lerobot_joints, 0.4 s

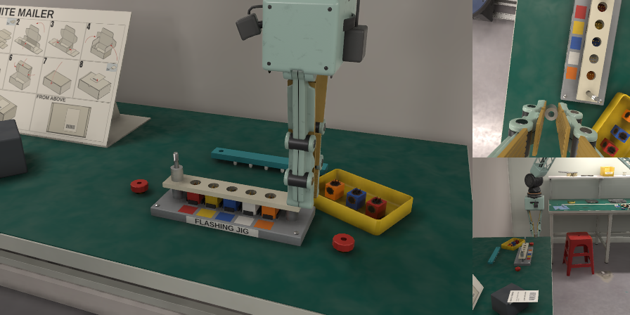R joints 39 47 96 0 37 51, 670 -526 112, 0 0 -100, 100 0 0, 19. Torso joints 157. Camera 109 -652 416, 84 33 -42, 36 -93 -1
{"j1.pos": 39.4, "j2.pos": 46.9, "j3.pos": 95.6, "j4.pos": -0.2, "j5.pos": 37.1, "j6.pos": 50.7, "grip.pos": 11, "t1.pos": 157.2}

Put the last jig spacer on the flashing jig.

{"j1.pos": 35.2, "j2.pos": 47.8, "j3.pos": 89.6, "j4.pos": -0.1, "j5.pos": 42.7, "j6.pos": 54.8, "grip.pos": 10, "t1.pos": 157.0}
